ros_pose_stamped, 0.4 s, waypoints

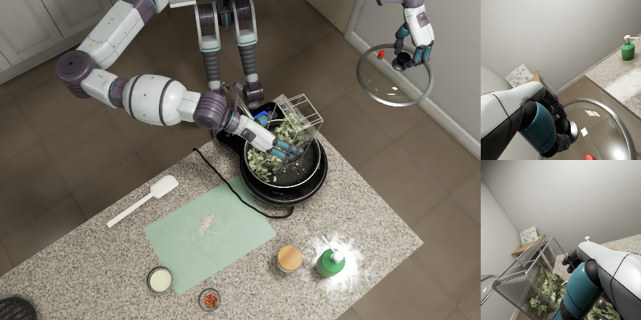R 703 39 1174, -22 78 -59, 96 27 -1, 119, tips 21 -15 151, 29 131 153, 5 119 156. L 536 478 1224, 1 0 -100, -93 -38 -1, 32, tips 21 -29 153, 33 -82 155, 8 -81 154. Base. Camera 1247 -213 2250, -41 8 -91, 21 98 0
right_pose: {position: {x: 0.7030, y: 0.0392, z: 1.1744}, orientation: {x: -0.539, y: -0.710, z: -0.270, w: 0.363}}
right_gripper: {position: 0.1190}
right_thumb: {thumb_x: 0.0209, thumb_y: -0.0153, thumb_z: 0.1508}
right_index: {index_x: 0.0287, index_y: 0.1312, index_z: 0.1527}
right_middle: {middle_x: 0.0050, middle_y: 0.1192, middle_z: 0.1557}
left_pose: {position: {x: 0.5361, y: 0.4782, z: 1.2235}, orientation: {x: -0.830, y: 0.558, z: -0.001, w: 0.003}}
left_gripper: {position: 0.0320}
left_thumb: {thumb_x: 0.0212, thumb_y: -0.0294, thumb_z: 0.1530}
left_index: {index_x: 0.0333, index_y: -0.0825, index_z: 0.1546}
left_middle: {middle_x: 0.0084, middle_y: -0.0811, middle_z: 0.1544}
base: {forward: 0.0000, left: 0.0000, turn_left: 0.000}

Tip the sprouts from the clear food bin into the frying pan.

right_pose: {position: {x: 0.6686, y: 0.0258, z: 1.1750}, orientation: {x: -0.528, y: -0.701, z: -0.285, w: 0.386}}
right_gripper: {position: 0.1055}
right_thumb: {thumb_x: 0.0232, thumb_y: 0.0117, thumb_z: 0.1558}
right_index: {index_x: 0.0279, index_y: 0.1063, index_z: 0.1583}
right_middle: {middle_x: 0.0058, middle_y: 0.1020, middle_z: 0.1549}
left_pose: {position: {x: 0.5355, y: 0.4778, z: 1.2268}, orientation: {x: -0.830, y: 0.558, z: -0.001, w: 0.004}}
left_gripper: {position: 0.0171}
left_thumb: {thumb_x: 0.0235, thumb_y: -0.0595, thumb_z: 0.1440}
left_index: {index_x: 0.0308, index_y: -0.0634, index_z: 0.1486}
left_middle: {middle_x: 0.0080, middle_y: -0.0674, middle_z: 0.1487}
